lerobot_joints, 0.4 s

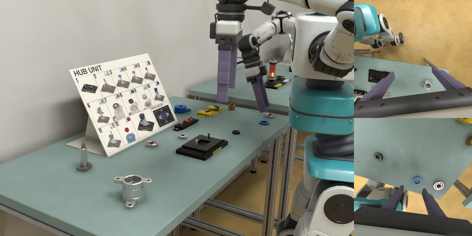R joints 100 67 -111 136 -76 84 -107, 224 -240 75, -33 5 -94, -12 -99 -1, 64. L joints 13 115 11 119 124 -97 31, 301 380 288, 0 0 -100, 0 100 0, 128. Torso joints 386. Base. Camera 182 1353 531, 23 -92 -31, -97 -25 2
{"right_j1.pos": 100.3, "right_j2.pos": 67.1, "right_j3.pos": -111.2, "right_j4.pos": 136.3, "right_j5.pos": -76.5, "right_j6.pos": 84.1, "right_j7.pos": -106.9, "right_grip.pos": 50, "left_j1.pos": 12.9, "left_j2.pos": 115.2, "left_j3.pos": 10.7, "left_j4.pos": 119.5, "left_j5.pos": 123.7, "left_j6.pos": -97.4, "left_j7.pos": 31.2, "left_grip.pos": 100, "t1.pos": 386.0, "forward.pos": 0.0, "left.pos": 0.0, "turn_left.pos": 0.0}

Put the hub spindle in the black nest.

{"right_j1.pos": 95.6, "right_j2.pos": 68.7, "right_j3.pos": -116.7, "right_j4.pos": 134.5, "right_j5.pos": -83.4, "right_j6.pos": 79.6, "right_j7.pos": -110.0, "right_grip.pos": 50, "left_j1.pos": 12.8, "left_j2.pos": 115.4, "left_j3.pos": 10.9, "left_j4.pos": 119.3, "left_j5.pos": 123.8, "left_j6.pos": -97.5, "left_j7.pos": 31.2, "left_grip.pos": 100, "t1.pos": 384.5, "forward.pos": -0.1, "left.pos": -0.1, "turn_left.pos": 0.0}
